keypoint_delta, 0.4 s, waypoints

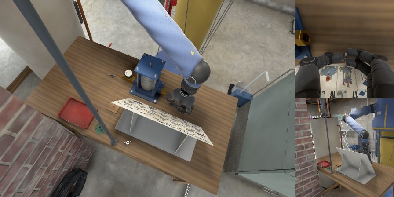R 214 867 348, 0 100 0, 87 -1 -49, 6, tips 0 -16 157, 15 12 160, -15 13 160. Base. Camera 900, 5 91 42, 100 -6 0

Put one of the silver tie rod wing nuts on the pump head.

R448349526503499490497499513t500505498i500496498m500495498 B500500500
